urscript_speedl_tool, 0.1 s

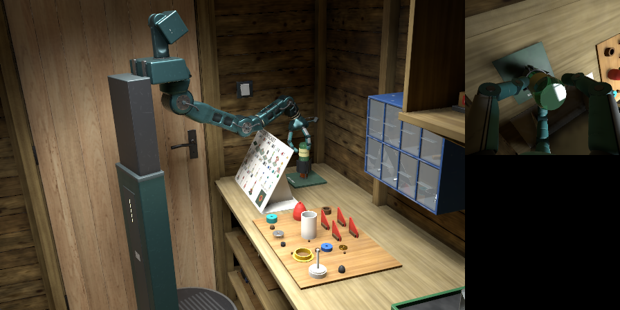R 311 658 1984, 17 93 -33, -60 -17 -78, 58, tips 0 -34 153, 39 22 153, -29 17 152. Base. Camera 1627, -2 32 95, 100 5 0

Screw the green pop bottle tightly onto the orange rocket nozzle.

speedl(in_tool([-0.002, 0.006, -0.001, 0.37, 0.20, -1.02]), a=5)
rq_move(134)
set_thumb([0.000, 0.000, 0.000])
set_index([-0.009, -0.005, 0.000])
set_middle([0.000, 0.000, 0.000])
set_base([0.000, 0.000, 0.00])
